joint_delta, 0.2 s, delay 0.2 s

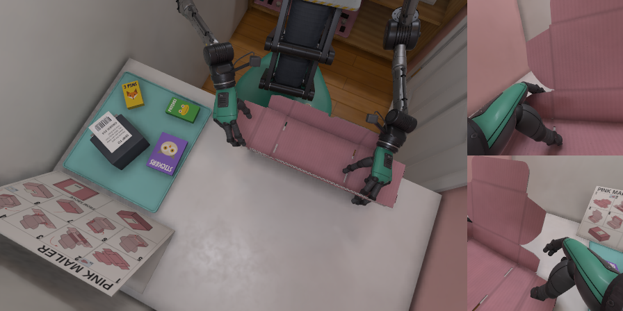R joints 32 44 -37 112 38 -52 54, 537 -104 895, 12 49 -86, 99 0 14, 80, tips 15 -1 124, 24 94 126, 6 94 125, -9 41 66, -21 39 60. L joints 11 14 3 97 34 -37 13, 601 244 836, 47 -43 -77, -88 -28 -38, 92, tips 18 6 125, 23 -101 125, 6 -101 125, -10 -40 66, -22 -39 59. Torso joints 257. Base. Camera 852 -42 1696, -27 -8 -96, -27 96 -1

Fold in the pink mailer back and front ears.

R492440457430449548472501t500501500i500499500m500500500l500500500 L497496488468504546476485t484495499i499504501r500500499l500500500 T499
